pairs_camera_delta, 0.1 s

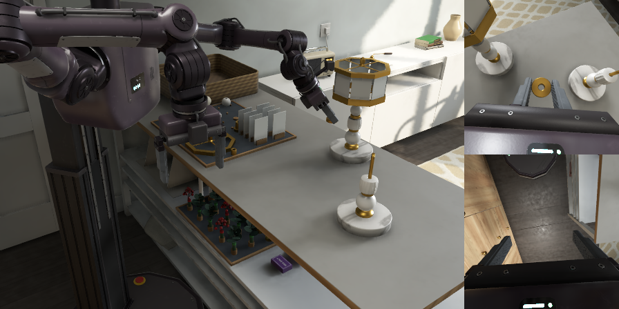R -79 28 937, 0 88 48, 88 -23 41, 110. L 315 -120 1468, 62 67 41, 5 48 -87, 34. Base. Camera 1594, -1 -88 -48

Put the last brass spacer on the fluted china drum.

R: position x=+0 y=+0 z=+0 | L: position x=+24 y=+25 z=-58 rotation rx=-0.4 ry=+7.0 rz=+2.9 grip=-10 | base forward=+0 left=+0 turn_left=+0.0
